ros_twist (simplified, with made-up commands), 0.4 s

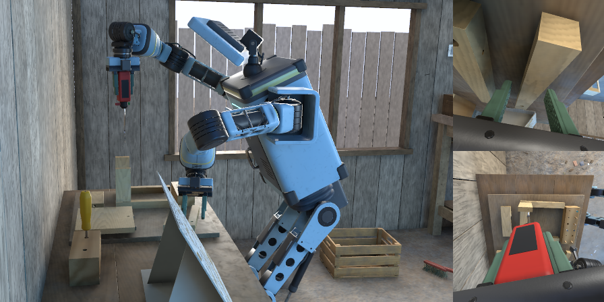R 565 -70 1193, -1 -1 -100, -97 -24 1, 42. L 365 278 838, 16 64 -75, -97 24 0, 48. Base. Camera 644 1940 1405, -22 -95 -21, -98 22 2

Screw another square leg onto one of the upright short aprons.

right_twist: {linear: {x: 0.000, y: 0.000, z: 0.000}, angular: {x: 0.00, y: 0.00, z: 0.00}}
right_gripper: {position: 0.030}
left_twist: {linear: {x: 0.000, y: 0.001, z: -0.003}, angular: {x: 0.01, y: 0.00, z: 0.00}}
left_gripper: {position: 0.012}
cmd_vel: {linear: {x: 0.000, y: 0.000}, angular: {z: 0.000}}
